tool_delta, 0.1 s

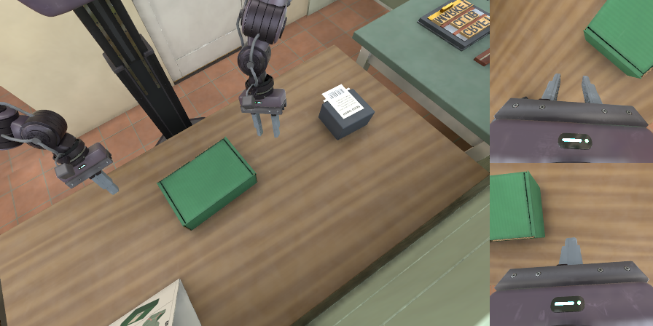R -412 591 207, 25 91 -34, -81 0 -59, 0. L 9 596 363, 12 91 -39, -92 25 30, 40. Base. Camera 732, -9 91 41, 100 9 0

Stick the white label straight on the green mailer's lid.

R500499499500500500501 L447478489513503515500 B500500500
